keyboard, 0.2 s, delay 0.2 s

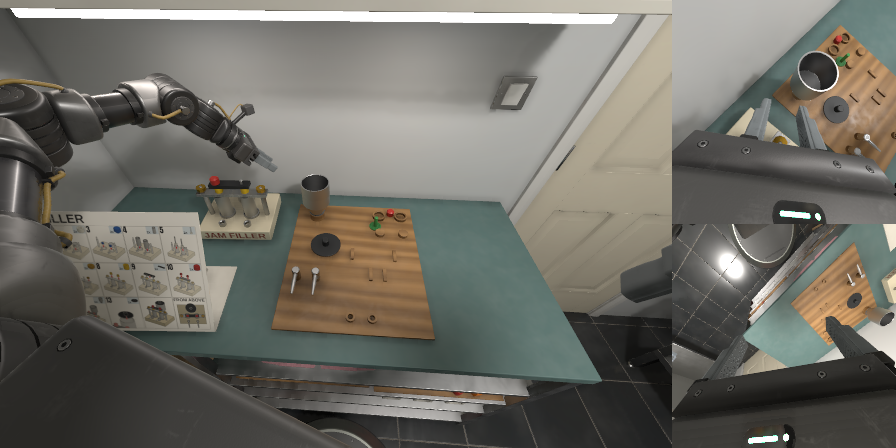R 249 155 55, -10 98 16, -83 -18 53, 110. L -194 421 648, 57 77 30, 46 0 -89, 37. Base. Head 21 46. Camera 643, 0 72 69, 100 0 0

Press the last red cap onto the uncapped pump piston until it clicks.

L> d1 r1 B 0 0 -2.7
